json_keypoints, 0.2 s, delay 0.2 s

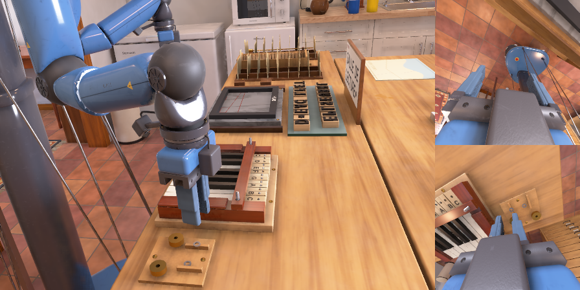R 289 -467 954, 0 0 -100, -56 -83 0, 22. L 300 300 1010, 0 0 -100, 0 -100 0, 94. Base. Camera 267 -950 1294, 12 89 -43, 98 -17 -9
{"right": {"points": [288.4, -467.5, 1074.1, 300.4, -449.7, 954.2, 276.7, -484.4, 954.1]}, "left": {"points": [299.6, 299.9, 1130.1, 299.6, 242.6, 1010.2, 299.9, 356.6, 1009.9]}, "base": [0.0, 0.0, 0.000]}

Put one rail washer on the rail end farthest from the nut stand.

{"right": {"points": [283.0, -476.6, 1049.1, 290.3, -456.7, 929.1, 275.2, -495.8, 929.1]}, "left": {"points": [299.8, 300.1, 1129.9, 299.8, 242.8, 1010.1, 300.1, 356.8, 1009.8]}, "base": [0.1, 0.2, 0.000]}
